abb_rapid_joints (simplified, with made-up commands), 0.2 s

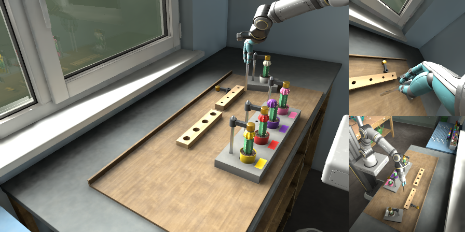R joints 8 21 -4 94 -35 41 65, 546 -163 208, 1 0 -100, 58 -81 0, 3, tips 13 30 104, 21 45 105, 5 47 105. Torso joints 537. Base. Camera 149 877 615, 51 -69 -52, -82 -57 -5
MoveAbsJ [8.0,21.3,-4.4,94.2,-35.3,41.2,65.0], v10, fine, tool0;
g_MoveTo 2.9;
Set_thumb [13.0,30.2,104.0];
Set_index [20.5,44.7,105.1];
Set_middle [5.4,46.7,104.9];
Set_torso [536.5];
Set_base [0.0,0.0,0.0];

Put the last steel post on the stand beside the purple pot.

MoveAbsJ [-2.2,16.1,-6.3,101.2,-40.5,51.6,84.9], v300, fine, tool0;
g_MoveTo 0.4;
Set_thumb [12.9,34.5,102.5];
Set_index [19.5,42.4,104.4];
Set_middle [5.3,44.6,104.0];
Set_base [0.0,-0.2,0.0];
